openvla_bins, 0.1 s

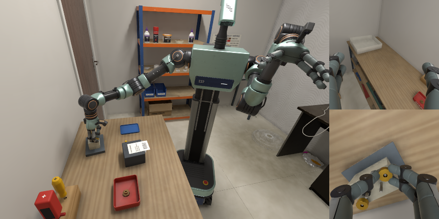R -392 166 918, -5 85 52, -10 51 -85, 13, tips 0 -15 145, 12 15 146, -12 14 146. L 335 -97 420, -43 69 -59, -90 -34 25, 126, tips 0 75 145, 12 -74 147, -12 -74 147. Base. Camera 724, 5 -85 -52

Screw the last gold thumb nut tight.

128 128 128 128 132 131 0 128 128 128 128 128 128 128 128 128 128 128 128 128 128 128 255 128 128 128 128 128 128 128 128 128 128 128 128
